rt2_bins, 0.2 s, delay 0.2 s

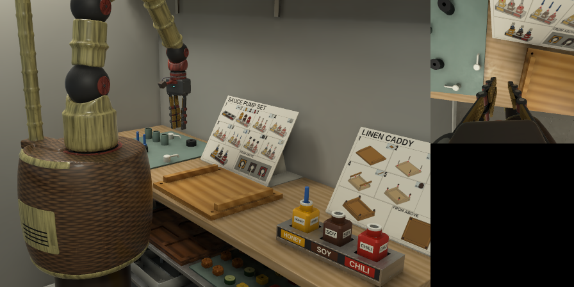R 538 71 196, 0 -1 -100, -11 -99 1, 28. Base. Camera -937 -1148 664, 78 56 -28, 58 -82 0

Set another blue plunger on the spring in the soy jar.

0 142 163 124 127 128 125 200 128 128 128
